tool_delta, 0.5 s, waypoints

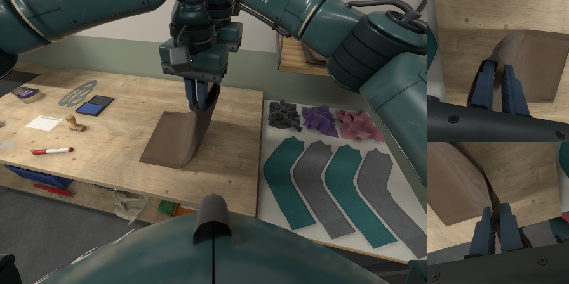R 8 235 447, 1 100 0, 95 -1 -32, 8. L -34 231 310, -1 100 0, -94 -1 34, 11. Base. Head 0 49. Camera 1183, 0 75 66, 100 0 0

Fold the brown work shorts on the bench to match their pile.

R496511425506501516498 L503511426492499516495 B500500500 E501500
